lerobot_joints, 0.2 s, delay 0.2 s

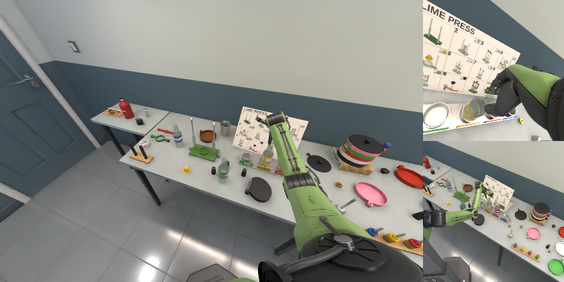R joints 36 35 70 -86 51, 580 -529 235, 1 -1 -100, 39 -92 1, 33, tips 16 22 125, 24 71 125, 5 71 126, -10 42 57. Torso joints 883. Base. Camera 129 -25 783, 69 -22 -69, -30 -95 0
{"j1.pos": 36.1, "j2.pos": 35.4, "j3.pos": 70.3, "j4.pos": -86.1, "j5.pos": 50.7, "grip.pos": 35, "thumb_x.pos": 15.6, "thumb_y.pos": 22.2, "thumb_z.pos": 124.6, "index_x.pos": 24.3, "index_y.pos": 70.6, "index_z.pos": 125.4, "middle_x.pos": 5.5, "middle_y.pos": 70.6, "middle_z.pos": 125.6, "ring_x.pos": -10.1, "ring_y.pos": 42.2, "ring_z.pos": 56.6, "t1.pos": 883.2, "forward.pos": 0.0, "left.pos": 0.0, "turn_left.pos": 0.0}

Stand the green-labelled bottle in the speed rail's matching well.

{"j1.pos": 30.5, "j2.pos": 31.3, "j3.pos": 85.6, "j4.pos": -93.0, "j5.pos": 47.8, "grip.pos": 52, "thumb_x.pos": 15.7, "thumb_y.pos": 14.8, "thumb_z.pos": 124.6, "index_x.pos": 24.2, "index_y.pos": 78.7, "index_z.pos": 125.1, "middle_x.pos": 6.5, "middle_y.pos": 79.6, "middle_z.pos": 125.6, "ring_x.pos": -10.1, "ring_y.pos": 40.0, "ring_z.pos": 65.8, "t1.pos": 883.2, "forward.pos": 0.2, "left.pos": 0.0, "turn_left.pos": 0.0}
